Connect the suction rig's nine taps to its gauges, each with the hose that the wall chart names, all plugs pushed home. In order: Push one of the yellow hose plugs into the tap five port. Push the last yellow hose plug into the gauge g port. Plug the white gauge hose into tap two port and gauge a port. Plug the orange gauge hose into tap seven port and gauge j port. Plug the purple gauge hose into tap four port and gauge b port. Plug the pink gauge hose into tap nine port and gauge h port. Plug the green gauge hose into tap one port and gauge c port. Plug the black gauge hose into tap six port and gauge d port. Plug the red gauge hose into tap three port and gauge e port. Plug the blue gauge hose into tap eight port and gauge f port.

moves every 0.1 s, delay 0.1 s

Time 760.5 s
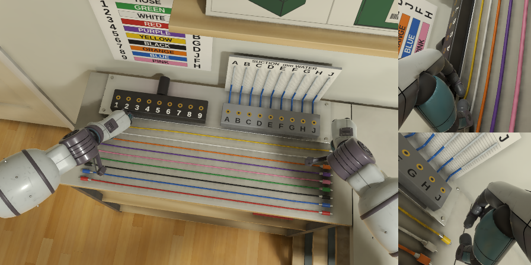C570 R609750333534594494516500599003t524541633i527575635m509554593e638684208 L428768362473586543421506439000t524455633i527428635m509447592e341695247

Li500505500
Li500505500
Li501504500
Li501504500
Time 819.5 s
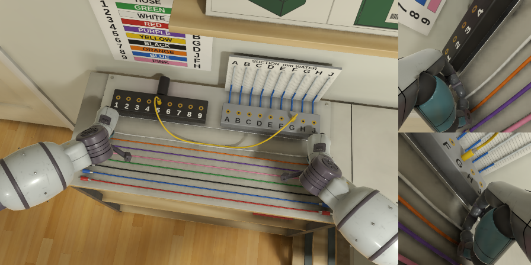C570 R598770329537593497514498599000t524548634i527568635m509554593e637691211 L418769356463593508482502402000t524453633i527431635m508446592e350682254

Rt501507496i501493497m500500499 Lm500500496
Rt502515491i503486492m500500496 Lt503480488m500500496
Rt503522487i504480488 Lm500500496
Rm500500496 Lm500500496
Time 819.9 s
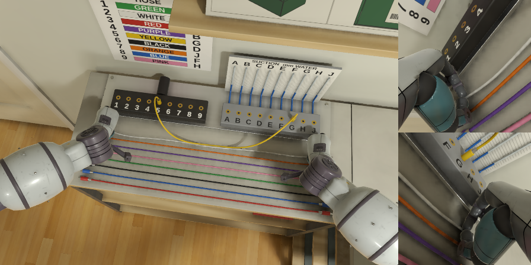C570 R598770329537593497514498599000t525549633i528568634m509554590e637691211 L418769356463593508482502402000t524451633i528433634m508446586e349682254

Rm500500496 Lm500500496
Rm500500496 Lm501500496
Rm500500496 Lm501500497
Rm500500496 Lm500499497
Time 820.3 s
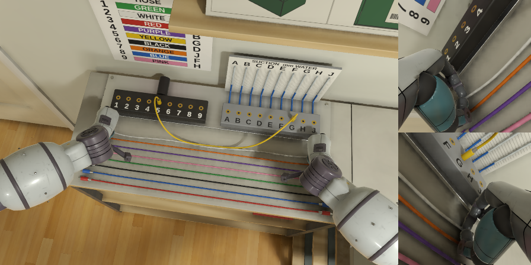C570 R599770329537593497514498599000t525550633i528567634m509554585e637691211 L418769356463593508482502402000t524451633i528433634m509446581e349682254

Rm500500496
R501504500m500500496 L499502500m500498499
R501499500m500501497 L500497500
R500493500m500501498 L501492501
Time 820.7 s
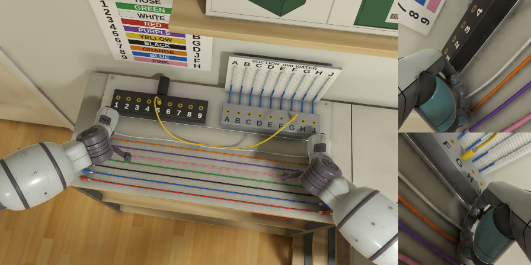C570 R599770329537593496514498599000t525550633i528567634m509554581e637691211 L418769356463593508482501402000t524451633i528433634m509445579e349682254

R500488500m500501498 L501487501t503482490i503515491m500500499
R499486500t502517490i503485491m500501498 L501485500t502486492i502512494m500499498
R498485500t501513493i502489494m500501497 L501485499t501490495i501509496
R498487500t501511494i502491495m500501499 L501488500m500500499e499494498
